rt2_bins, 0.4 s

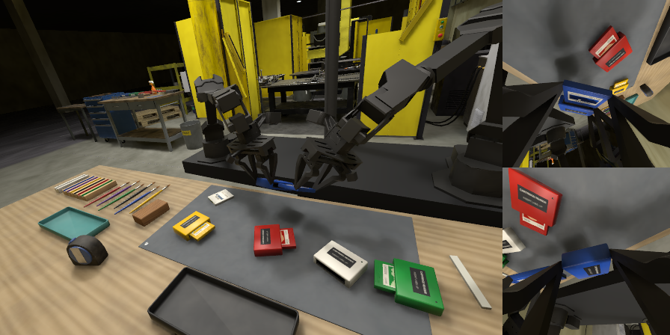R 400 -17 962, -13 25 -96, -36 -92 -19, 59. L 411 98 967, 14 -59 -79, 78 -42 46, 56. Camera 830 245 1232, -74 -51 -43, -51 85 -13

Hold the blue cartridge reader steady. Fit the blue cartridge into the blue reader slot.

0 128 128 128 128 128 128 64 126 123 126 128 127 127 78
